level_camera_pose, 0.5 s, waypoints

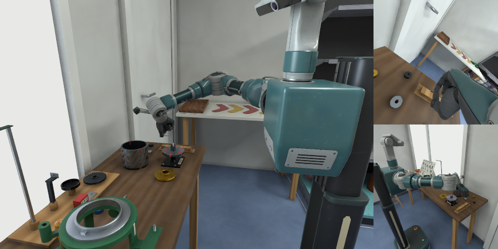R -117 383 1045, 3 99 14, 21 -14 97, 0, tips 17 40 105, 19 53 107, 7 44 66, -10 41 59, -21 41 54. Base. Camera 469, 0 29 96, 100 0 0
R471596511503599514521486597000t500500500i500500500m500500500r500500500l500500500 B500500500

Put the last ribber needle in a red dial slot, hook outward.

R471596506514599505592485535000t500501499i500498499
